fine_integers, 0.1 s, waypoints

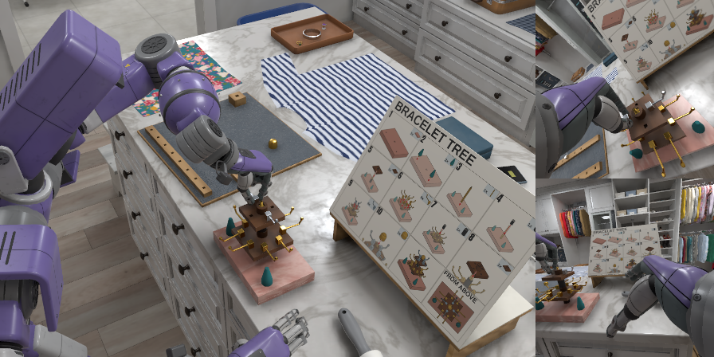R 474 -220 1041, 20 74 -64, 91 11 41, 96, tips 15 -12 123, 21 106 124, 4 106 125, -13 107 122. L 498 96 1074, 1 6 -100, -91 -41 -3, 1, tips 15 -36 125, 16 -58 126, 7 -45 63, -10 -43 55. Base. Camera 388 -826 1904, 11 76 -64, 99 -15 0
47387,-22016,104128,-15363,-20852,-11307,9600,1495,-1206,12306,2111,10569,12422,396,10636,12531,-1253,10673,12161,49818,9603,107371,-25889,16809,342,62,1544,-3599,12460,1583,-5800,12553,689,-4522,6314,-1044,-4286,5538,0,0,0

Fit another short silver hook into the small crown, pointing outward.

47359,-22054,104146,-15514,-20919,-11197,9600,1492,-1200,12307,2112,10562,12425,393,10631,12533,-1256,10666,12164,49746,9704,106880,-25884,16803,350,0,1604,-4824,12091,1769,-4653,12170,686,-4525,6308,-1042,-4289,5531,-8,20,0
